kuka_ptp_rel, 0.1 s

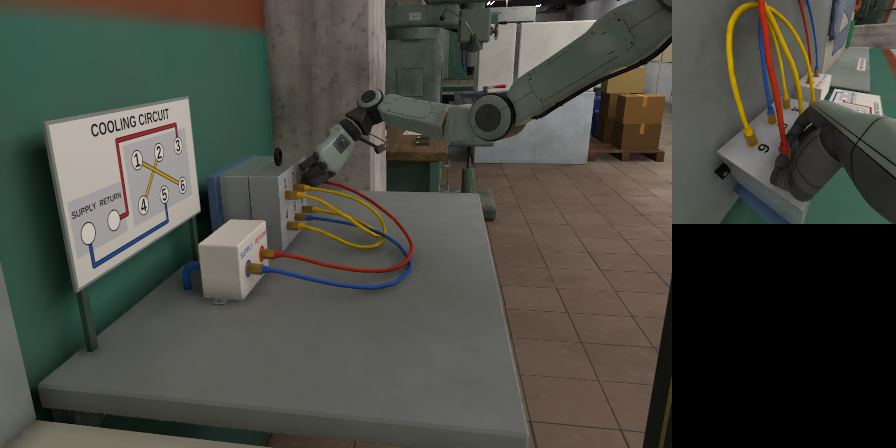R joints -34 49 48 48 -77 -147, 633 566 963, 46 65 -60, -88 41 -23, 4, tips 24 39 128, 24 71 132, 8 55 75, -14 52 67. Torso joints 661. Base. Camera -711 792 1277, 93 -21 -30, -23 -97 -3

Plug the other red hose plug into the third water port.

PTP_REL {A1 0.01, A2 -0.02, A3 0.12, A4 -0.01, A5 -0.07, A6 0.06}
GRIP(0.0)
